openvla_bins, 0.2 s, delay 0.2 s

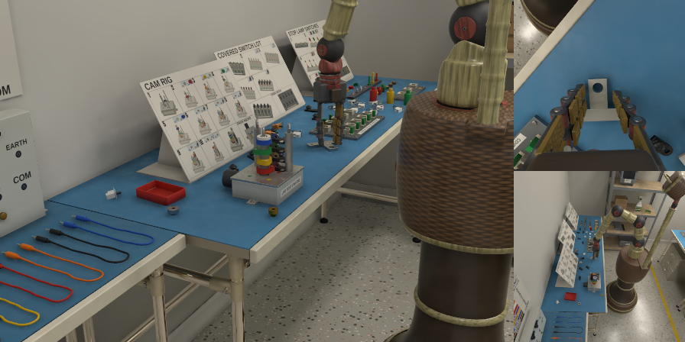R 226 -103 1890, 3 94 35, -95 14 -30, 42. Base. Camera 615, -2 -93 -35

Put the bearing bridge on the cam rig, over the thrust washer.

128 128 128 128 128 128 82 128 128 128
